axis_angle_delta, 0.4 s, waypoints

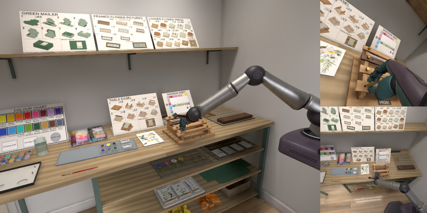R 600 437 109, 35 0 -94, 89 -33 33, 6, tips 15 33 124, 24 53 125, 7 55 125, -10 43 56, -22 42 51. Base. Camera -351 997 580, 88 -38 -27, -40 -91 -4

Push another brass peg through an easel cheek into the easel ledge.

position: -0.2 0.1 0.3; rotation: -0.83 0.27 0.49 0.1; gripper: 0.0; thumb: 0.1 1.1 -0.4; index: -0.1 -0.5 -0.2; middle: -0.1 -0.6 -0.3; ring: -0.1 0.0 0.0; little: 0.1 -0.1 0.0
base: 0.0 0.0 0.0
